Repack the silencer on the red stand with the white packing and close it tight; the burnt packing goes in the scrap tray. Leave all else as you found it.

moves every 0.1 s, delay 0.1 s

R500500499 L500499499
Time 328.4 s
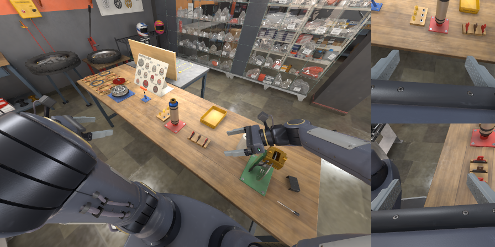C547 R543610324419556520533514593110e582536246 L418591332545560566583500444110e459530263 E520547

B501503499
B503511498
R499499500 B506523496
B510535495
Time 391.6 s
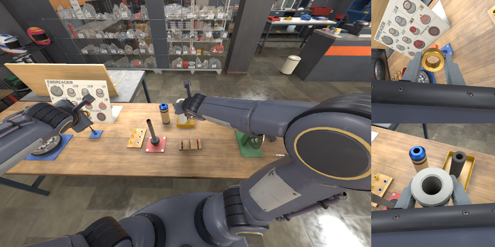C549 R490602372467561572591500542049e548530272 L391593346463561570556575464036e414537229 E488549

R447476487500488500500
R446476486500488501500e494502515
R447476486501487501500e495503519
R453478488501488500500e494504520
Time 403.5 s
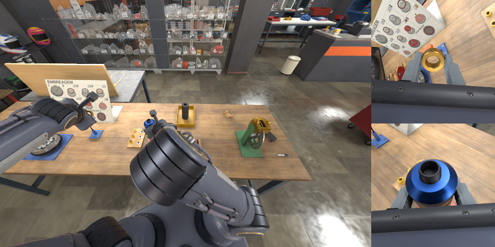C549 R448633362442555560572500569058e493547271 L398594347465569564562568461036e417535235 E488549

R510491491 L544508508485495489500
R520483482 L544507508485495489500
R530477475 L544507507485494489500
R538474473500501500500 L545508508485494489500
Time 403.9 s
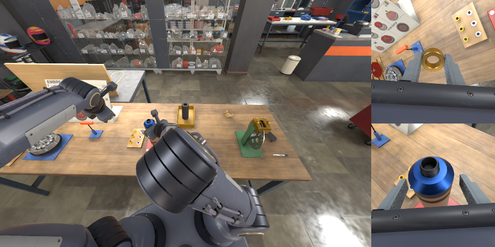C549 R453628357442555560572500569086e503541265 L416598351473586544574548453036e427532250 E488549

R545476475499502500500 L545508508485494489500
R549480478499503499500 L545507508486495489500
R552485482499505499500 L544507508486495488500
R552488485500505499500 L543507508486495489500
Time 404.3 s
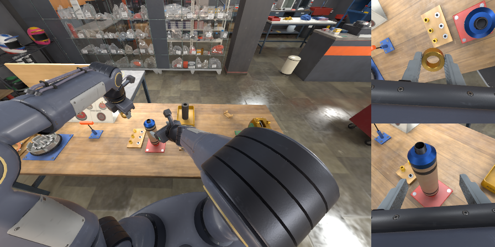C549 R472619347444556562574500567086e527531257 L434602354485596522584524452036e436534266 E488549

R547490488500504499500 L535506507488495491500
R539492491499504499500 L526506504491496493500
R534493492499504499500 L521506503493497494500
R528495493500503499500e535504489 L515509502495498496500
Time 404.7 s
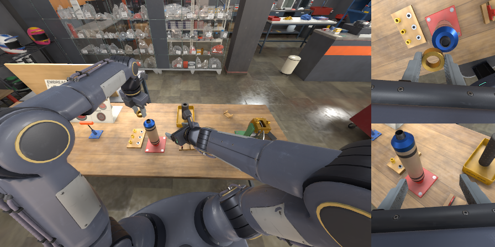C549 R489615343448557564578500563086e546530253 L447604357496600506589507455036e440537276 E488549

R523496495501503500500e515504485 L509513501
R519495497e493503477 L504514500499499499500
R512496496500502499500e487502480 L502510499
R505498497499501499500e492501491
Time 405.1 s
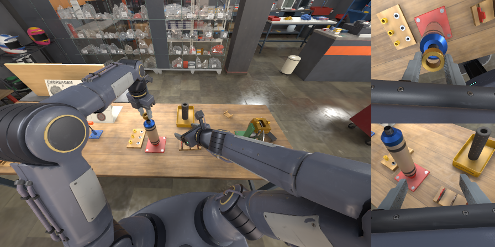C549 R500614341451556566580500560086e553532245 L452610358500600500590501457036e442539281 E488549

R501499499e498500499
hold
hold
hold
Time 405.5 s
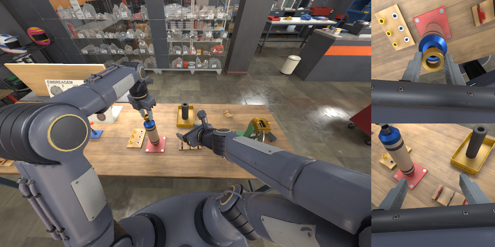C549 R500614341451557566580500559086e552532244 L452611358500600501590501457036e442539281 E488549

L499499499
R499499499
hold
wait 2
L500506498
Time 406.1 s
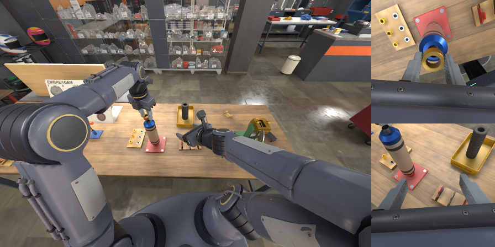C549 R500614341451557566580500559086e552532244 L452611358500600501590501457036e442539281 E488549

L500512498
L500514499
L500510499500504500500
L500506499500523500500
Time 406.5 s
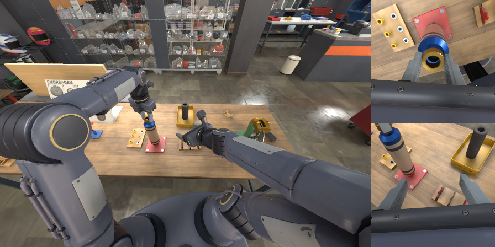C549 R500614341451557566580500559086e552532244 L452616358499600500589501455036e442540282 E488549

L499501499499544500500
L499501499499555500500
L499501499500556500500
L499501499500557500500
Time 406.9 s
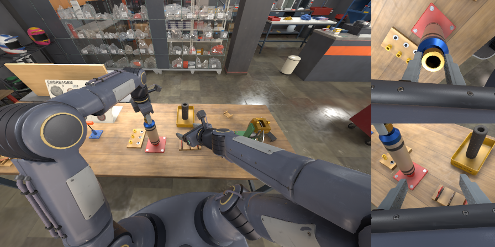C549 R500614341451557566580500559086e552532245 L452616358500600500538501408036e438541283 E488549

L499501499500557500500
L499501499500557500500
L499501499500557500500
L499501499500557500500
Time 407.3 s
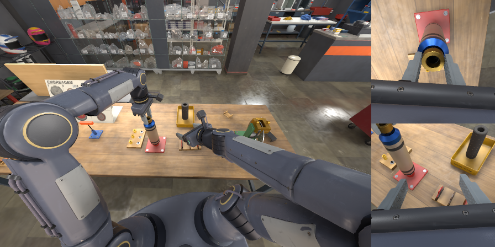C549 R500614341451557566580500559086e552532245 L452616358500600501458500409036e433542283 E488549

L499501499500557500500
L499501499500558500500
L499501499500558501500
L499501499500558501500
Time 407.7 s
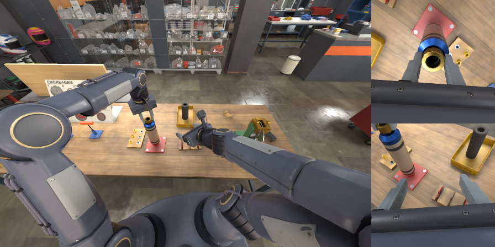C549 R500614341451557566580500559086e552532245 L452616358500600500405500469036e428543284 E488549

L499501499500557500500
L499501499500557501500
L499501499500558501500
L499501499500557501500
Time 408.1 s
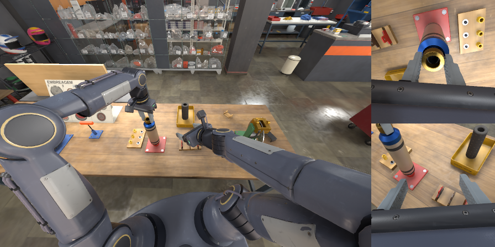C549 R500614341451557566580500559086e552532245 L452616358500600500413500550036e424545285 E488549

L500501499500556501500
L500501499500557501500e488508506
L500501499500558500500
L500501499500557500500
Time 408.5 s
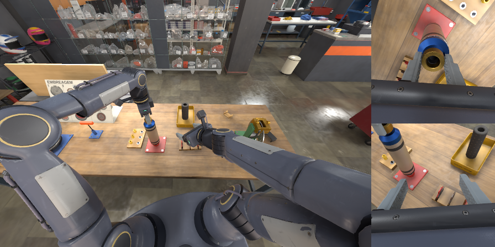C549 R500614341451557566580500559086e552532245 L452616358500600500477500597036e419548287 E488549

L500501499500558500500
L500501499500558500500
L500501499500557500500
L500501499500557500500
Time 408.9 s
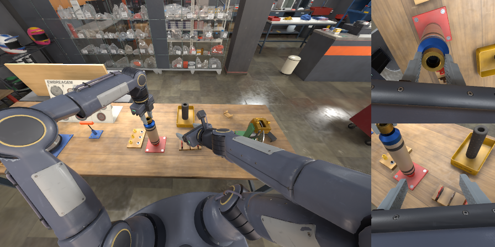C549 R500614341451557566580500559086e552532245 L452616358500600500557500582036e416551289 E488549

L500501499500557500500
L500501499500557500500
L500501499500553500500
L499501499500535500500
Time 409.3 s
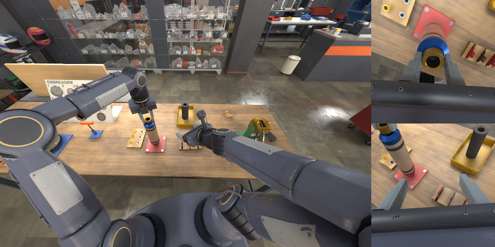C549 R500614341451557566580500559086e552532245 L452616358500600500597500525036e413553290 E488549

hold
hold
hold
L500499499
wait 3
L500500499500500500511
hold
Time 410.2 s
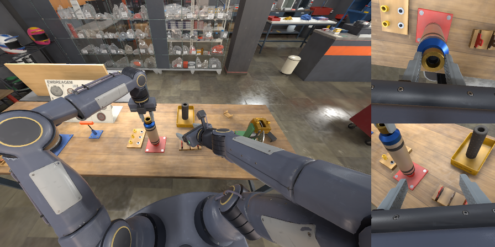C549 R500614341451557566580500559086e552532244 L452616358500600500600500505036e412554291 E488549

L499500499
hold
L500500498
hold
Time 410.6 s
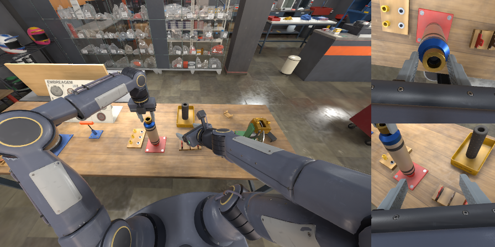C549 R500614341451557566580500559086e552532244 L452617358500600500600500505047e412554291 E488549

L501499499500492500500
L501499499500472500500
L500499499501454500500
L500499499501448500500
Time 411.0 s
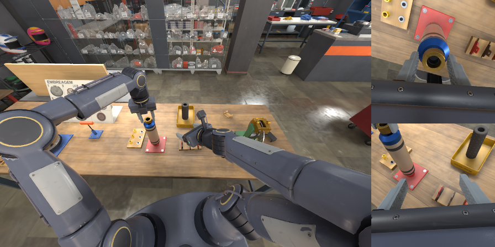C549 R500614341451557566580500559086e552532244 L452617358500600500592500540047e413553290 E488549

L500499499500446500500
L500499499500446500500
L500499499500445500500
L501499499500446500500
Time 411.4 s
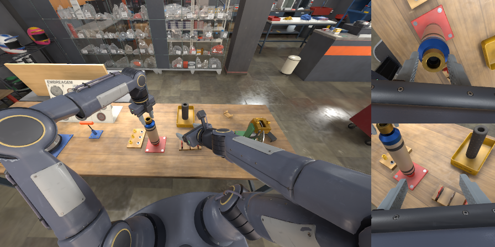C549 R500614341451557566580500559086e552532244 L452617358500600500536500593047e417549288 E488549

L501499499500446500500
L500499499500445500500
L500499499500446500500
L500499499500446500500
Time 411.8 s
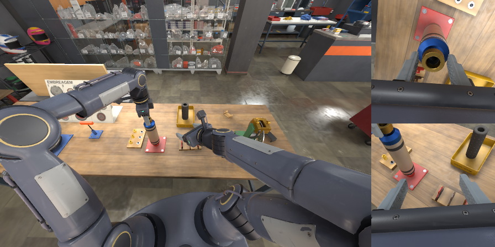C549 R500614341451557566580500559086e552532244 L452617358500600500468500595047e421547287 E488549

L500499499500446500500
L500499499500446500500
L500499499500446500500
L500499499500445500500e507497499
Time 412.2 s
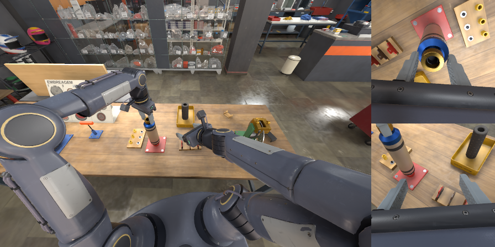C549 R500614341451557566580500559086e552532244 L452616358500600500406500535047e426544285 E488549

L500500499500446500500
L500500499500447500500
L501499499500446500500
L501499499500446500500
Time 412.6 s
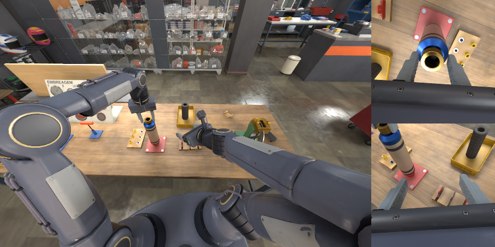C549 R500614341451557566580500559086e552532245 L452616358500600500409500458047e429543284 E488549

L500499499500446500500
L500499499500446500500
L500499499500446500500
L500500499500446500500
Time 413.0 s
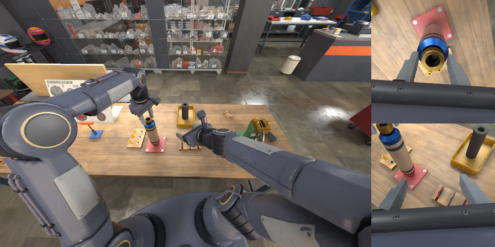C549 R500614341451557566580500559086e552532244 L452616358500600500467500406047e434542283 E488549

L500500499500447500500
L500499499500446500500
L500499499501453501460
L500499499501470501460
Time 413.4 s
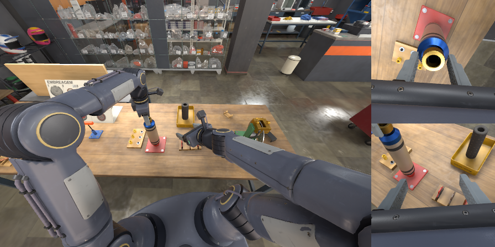C549 R500614341451557566580500559086e552532244 L452616358500600500534500406047e438541283 E488549

L500499498500495500460
L500499499500525500460
L500499499500547500490
L500499499500556500490
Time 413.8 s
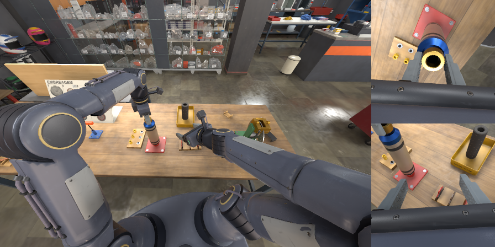C549 R500614341451557566580500559086e552532245 L452616358500600500515500401035e438541282 E488549

L500499499500557500490
L500499499500556500500
L500499499500557500500
L500499499500556500500
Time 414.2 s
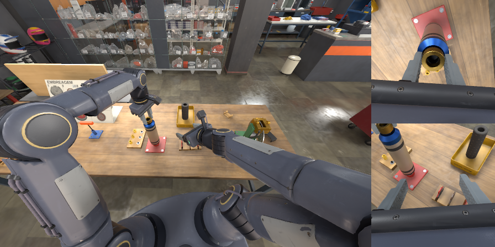C549 R500614341451557566580500559086e552532244 L452616358500600500437500422035e433542283 E488549

L500499499500556500500
L500499498500556500500
L500499498500556500500e486506504
L499499498500557500500
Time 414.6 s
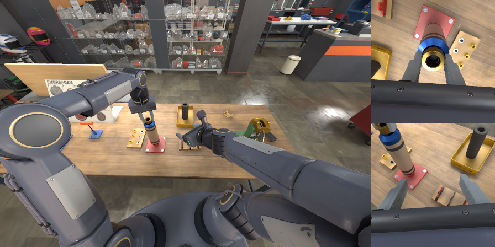C549 R500614341451557566580500559086e552532244 L452616358500600500400500493035e427544284 E488549

L499499498500557500500
L499499498500556501500
L499499499500557501500
L499499499500557501500
